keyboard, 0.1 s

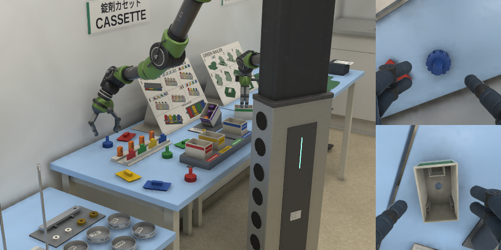R 277 774 2422, -1 100 0, -7 -1 -100, 81, tips 0 -50 145, 12 49 147, -12 49 147. L -346 785 2051, 6 100 3, -91 6 -41, 68, tips 0 43 145, 12 -42 147, -12 -42 147. Base. Camera 860, 0 35 94, 100 0 0

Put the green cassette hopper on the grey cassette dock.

R> d1 f6 s1 l1 x7 thumb 0 6 1 index 0 -6 0 middle 0 -6 0
